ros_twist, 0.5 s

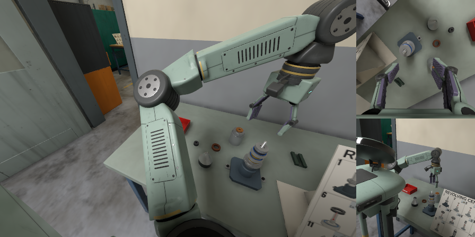R 609 -96 239, 0 0 -100, 57 82 0, 78. Base. Camera 234 36 480, 71 33 -62, 42 -91 0

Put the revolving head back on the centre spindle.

twist: {linear: {x: 0.191, y: 0.061, z: -0.108}, angular: {x: 0.00, y: 0.00, z: 0.69}}
gripper: {position: 0.078}
cmd_vel: {linear: {x: 0.000, y: 0.000}, angular: {z: 0.000}}
